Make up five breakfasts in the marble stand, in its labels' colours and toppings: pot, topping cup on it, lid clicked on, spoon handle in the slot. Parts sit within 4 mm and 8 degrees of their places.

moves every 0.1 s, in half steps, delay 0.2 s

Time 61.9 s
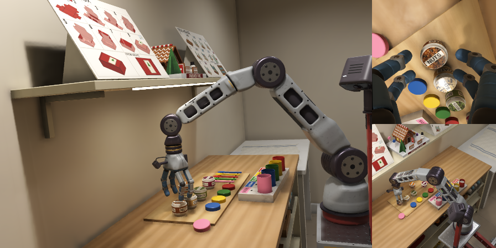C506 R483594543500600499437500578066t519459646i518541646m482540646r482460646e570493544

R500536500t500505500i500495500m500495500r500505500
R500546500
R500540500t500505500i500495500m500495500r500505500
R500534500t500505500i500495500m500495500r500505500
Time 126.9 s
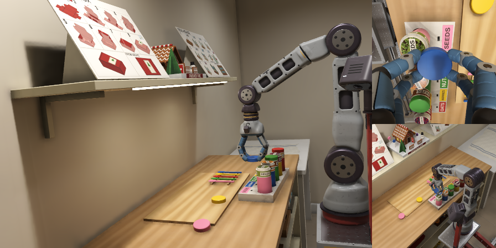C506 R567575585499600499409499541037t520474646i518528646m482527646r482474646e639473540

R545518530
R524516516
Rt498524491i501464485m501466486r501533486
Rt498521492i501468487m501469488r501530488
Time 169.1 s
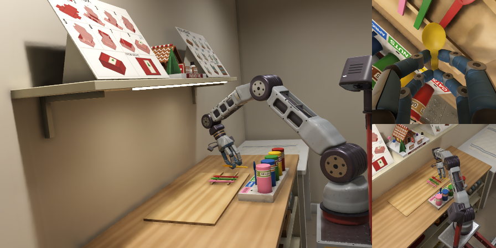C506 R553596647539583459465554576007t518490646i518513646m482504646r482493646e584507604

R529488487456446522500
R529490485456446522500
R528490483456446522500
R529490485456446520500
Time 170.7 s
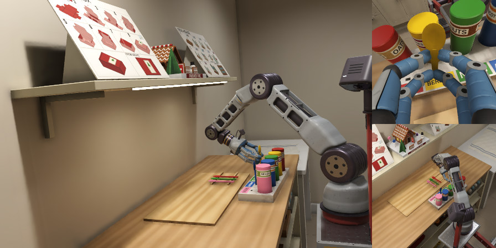C506 R576590635576552461449511415007t518490646i518513646m482504646r482493646e582506601

hold
hold
R500500500500500500500
hold
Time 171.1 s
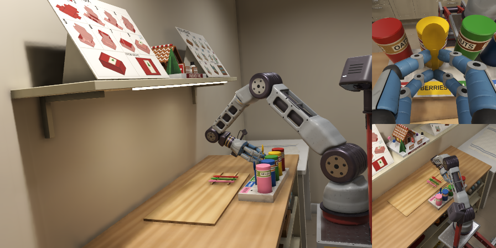C506 R578590634579550464458500409007t518490646i518513646m482505646r482493646e582505600

hold
Rm500503500r500497500
hold
hold
Rm500503500r500497500
hold
Rm500503500r500497500
Rm500503500r500497500
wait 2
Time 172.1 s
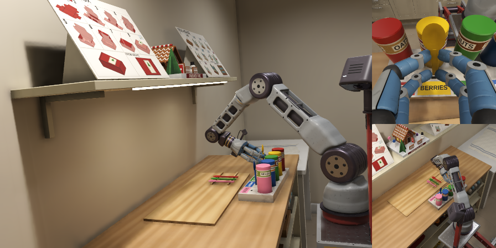C506 R578590634579550463458500409007t518490646i518513646m482510646r482487646e582505600

R499514504499498498500
R500526506
R499526504499500498500
R502514501
R501514502
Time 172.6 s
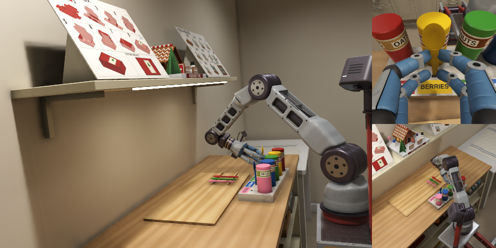C506 R578593635579549464458500409007t518490646i518513646m482511646r482487646e580508602

R500514500
R500512500
hold
hold
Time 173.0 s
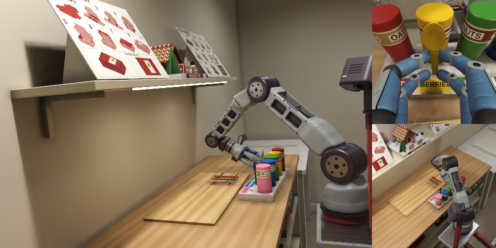C506 R578596635580549464458501409007t518490646i518513646m482511646r482487646e579509602

hold
R500508500
R500518500
R500520500
R500516500
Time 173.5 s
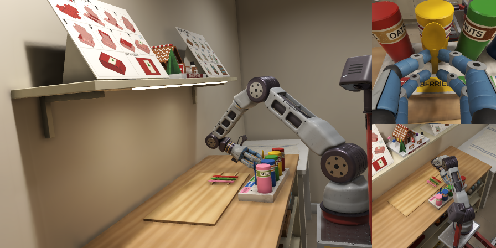C506 R578598635579549464458501409007t518490646i518513646m482511646r482487646e579510603

hold
hold
hold
hold
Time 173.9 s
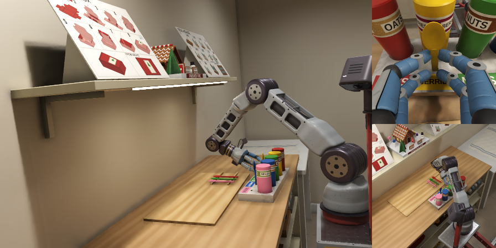C506 R578600635580549464458501409007t518490646i518513646m482511646r482487646e578511604

hold
Rt500508497i500488496m500502500r500498500
Rt500503499i500496499m500501500r500499500
R498500501t500499500i500501500
hold
Rt500499500m500501500r500499500
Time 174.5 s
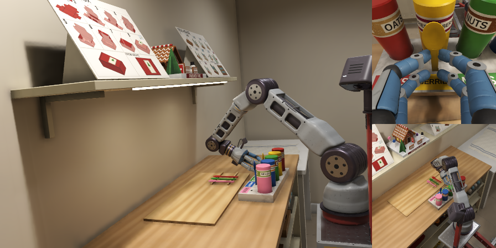C506 R578600635579549464458501409008t518489647i518514647m482512646r482485646e578511604

Rt500499500i500501500
Rt500497500i500503500m500503500r500497500
Rt500496499i500504499m500504500r500497500
Rt500496500i500503500r500498500
Rt500497500i500501500
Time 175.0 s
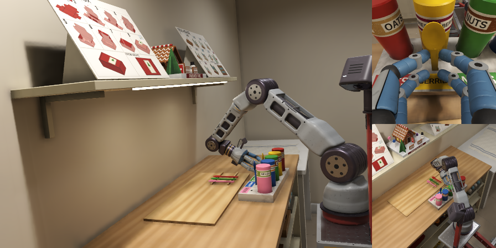C506 R577600635579549464458501409015t518486646i518516646m482514646r482483646e578511604

Rm500502500
hold
hold
hold
